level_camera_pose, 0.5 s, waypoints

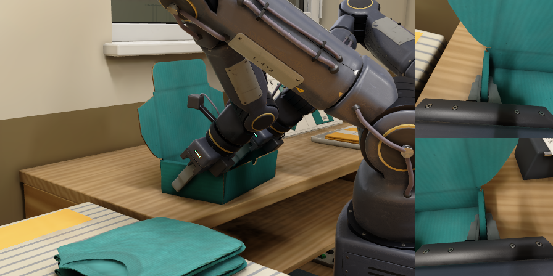R 67 297 1203, -59 72 37, 54 0 84, 10. L -48 299 1016, -58 73 36, 53 1 85, 9. Base. Camera 326, 0 20 98, 100 -1 0
R517574551441572537554500584010 L488575504442573536553501585009 B500500500

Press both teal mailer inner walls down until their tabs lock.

R517577550440571537553501585032 L488577504440571537553500585032
